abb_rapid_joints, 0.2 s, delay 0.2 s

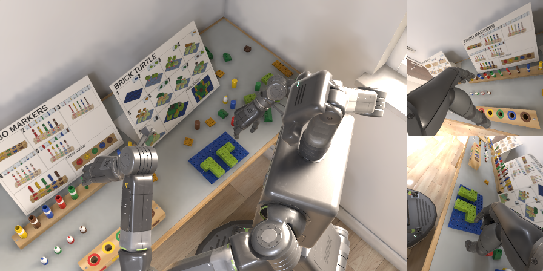R joints -51 35 26 134 67 -59 -45, 181 -304 73, 1 0 -100, 70 71 1, 31, tips 15 16 124, 15 78 125, 7 44 74, -10 40 66, -21 39 59. L joints 65 33 -48 116 45 -107 57, 469 135 336, 0 0 -100, -100 0 0, 96, tips 15 12 123, 21 -106 124, 4 -106 125, -13 -107 122, -28 -104 102. Torso joints 372. Base. Camera 92 596 1455, 14 -51 -85, -95 -32 4
T_ROB_R: MoveAbsJ [-50.9,34.8,25.9,133.9,66.7,-59.3,-44.8], vmax, fine, tool0;
T_ROB_R: g_MoveTo 30.5;
T_ROB_R: Set_thumb [14.9,15.5,124.2];
T_ROB_R: Set_index [14.9,78.1,125.1];
T_ROB_R: Set_middle [6.6,44.0,74.4];
T_ROB_R: Set_ring [-9.6,40.4,65.7];
T_ROB_R: Set_little [-21.1,39.0,59.2];
T_ROB_L: MoveAbsJ [65.4,33.0,-47.9,116.5,44.9,-107.2,56.9], vmax, fine, tool0;
T_ROB_L: g_MoveTo 96.0;
T_ROB_L: Set_thumb [15.1,12.0,123.1];
T_ROB_L: Set_index [21.1,-105.7,124.2];
T_ROB_L: Set_middle [4.0,-106.2,125.3];
T_ROB_L: Set_ring [-12.5,-106.9,121.5];
T_ROB_L: Set_little [-28.1,-104.4,102.2];
Set_torso [371.7];
Set_base [0.0,0.0,0.0];

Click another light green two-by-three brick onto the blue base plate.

T_ROB_R: MoveAbsJ [-51.4,23.0,48.0,122.8,77.4,-67.4,-54.6], vmax, fine, tool0;
T_ROB_R: Set_thumb [15.0,15.3,124.2];
T_ROB_R: Set_index [15.3,78.2,125.1];
T_ROB_R: Set_middle [6.6,44.0,74.5];
T_ROB_R: Set_ring [-9.8,40.6,65.1];
T_ROB_R: Set_little [-21.0,39.6,58.4];
T_ROB_L: MoveAbsJ [65.5,33.0,-47.9,116.5,44.9,-107.2,56.9], vmax, fine, tool0;
